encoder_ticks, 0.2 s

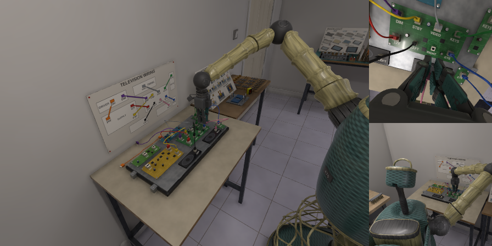R joints 142 47 32 108 119 68 63, 696 -338 140, -1 0 -100, -43 -90 0, 9. Torso joints 518. Base. Camera 584 549 718, 20 -81 -55, -98 -20 -7
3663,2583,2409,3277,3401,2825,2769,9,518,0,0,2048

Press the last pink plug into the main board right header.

3638,2582,2398,3288,3377,2790,2783,8,519,0,0,2048
